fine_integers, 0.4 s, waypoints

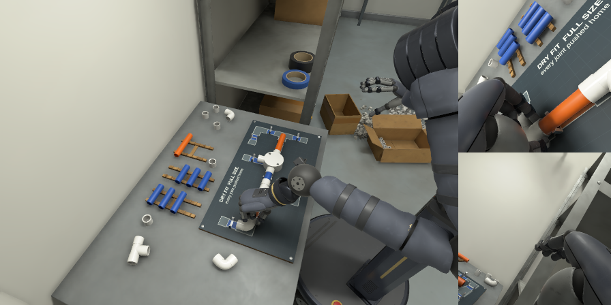R 259 -102 152, 61 61 -50, 36 35 86, 96, tips 15 -12 123, 21 106 124, 4 106 125, -13 107 122, -28 104 102. L 222 450 29, -11 19 -97, -86 -52 -1, 11, tips 15 -28 124, 15 -62 125, 7 -45 62, -10 -42 56, -22 -42 51. Camera -36 718 700, 54 -41 -73, -61 -79 -1
25859,-10187,15154,9353,22463,12917,9600,1495,-1206,12305,2111,10571,12422,396,10638,12530,-1253,10675,12161,-2814,10439,10221,22208,45011,2908,-26230,14812,2913,1105,1544,-2782,12402,1527,-6243,12537,673,-4531,6227,-1048,-4248,5579,-2204,-4154,5106

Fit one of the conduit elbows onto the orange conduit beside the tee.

25870,-10177,15155,9370,22449,12906,9600,1492,-1200,12307,2112,10562,12425,393,10631,12533,-1256,10666,12164,-2816,10434,10224,22366,44656,2899,-26228,14823,2912,0,1714,-4406,11965,1823,-4647,12029,668,-4454,6307,-1070,-4274,5548,-2148,-4109,5138
